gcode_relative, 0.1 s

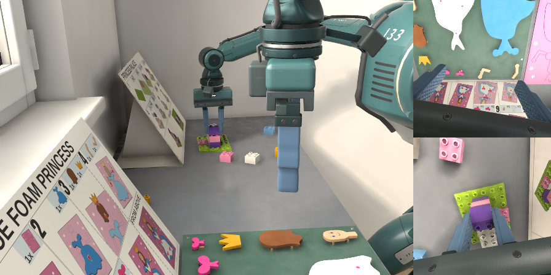R 518 -354 64, 0 -1 -100, 96 28 0, 31. L 286 384 269, 0 0 -100, 0 100 0, 110. Base. Camera 281 865 461, 20 -93 -32, -98 -19 -4

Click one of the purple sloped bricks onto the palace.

T1 G91 G1 X0.0 Y0.1 Z-2.4 A0.0 B0.0 C0.0 S0.1
